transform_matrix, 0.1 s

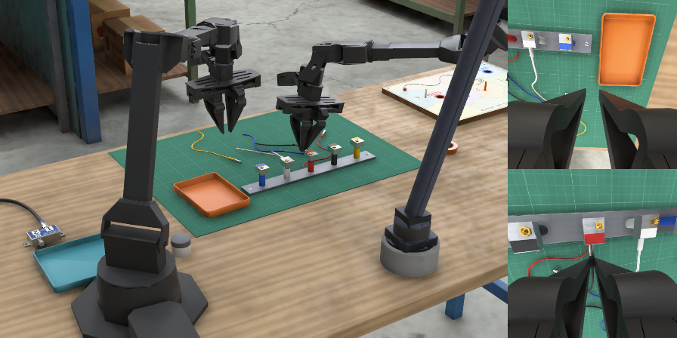R 411 6 46, -3 20 -98, -13 97 21, 4. L 411 180 122, 0 1 -100, -14 99 1, 15. Camera -1040 736 818, 82 -35 -45, -39 -92 -1
right matrix: -0.991 -0.127 -0.033 0.411 -0.131 0.970 0.205 0.006 0.006 0.207 -0.978 0.046; gripper: 0.004
left matrix: -0.990 -0.139 -0.004 0.411 -0.139 0.990 0.006 0.180 0.003 0.007 -1.000 0.122; gripper: 0.015

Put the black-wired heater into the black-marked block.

right matrix: -0.991 -0.131 -0.032 0.412 -0.135 0.969 0.207 0.006 0.004 0.209 -0.978 0.046; gripper: 0.000
left matrix: -0.990 -0.140 -0.002 0.411 -0.140 0.990 0.007 0.180 0.001 0.007 -1.000 0.122
